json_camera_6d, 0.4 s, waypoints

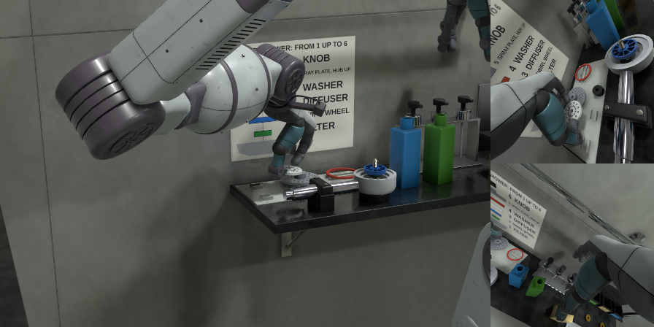R 445 -231 1638, 2 96 29, -38 -26 89, 119, tips 21 -14 152, 30 130 154, 6 130 155. L 82 13 1637, -19 90 39, -46 26 -85, 27, tips 25 -26 133, 25 -91 136, 9 -55 81. Camera 532, -2 -96 -29
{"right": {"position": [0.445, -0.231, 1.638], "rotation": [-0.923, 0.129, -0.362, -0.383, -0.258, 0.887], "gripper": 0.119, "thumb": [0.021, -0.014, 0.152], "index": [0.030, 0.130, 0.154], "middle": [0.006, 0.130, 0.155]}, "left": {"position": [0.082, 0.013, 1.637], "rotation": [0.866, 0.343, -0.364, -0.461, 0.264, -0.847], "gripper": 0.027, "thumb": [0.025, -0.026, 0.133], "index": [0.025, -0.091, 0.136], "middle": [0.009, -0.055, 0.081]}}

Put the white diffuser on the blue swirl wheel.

{"right": {"position": [0.445, -0.231, 1.638], "rotation": [-0.923, 0.129, -0.362, -0.384, -0.259, 0.887], "gripper": 0.119, "thumb": [0.021, -0.014, 0.152], "index": [0.030, 0.130, 0.154], "middle": [0.006, 0.130, 0.155]}, "left": {"position": [0.173, -0.012, 1.599], "rotation": [0.924, 0.305, -0.231, -0.319, 0.282, -0.905], "gripper": 0.012, "thumb": [0.025, -0.032, 0.132], "index": [0.025, -0.085, 0.134], "middle": [0.009, -0.056, 0.080]}}
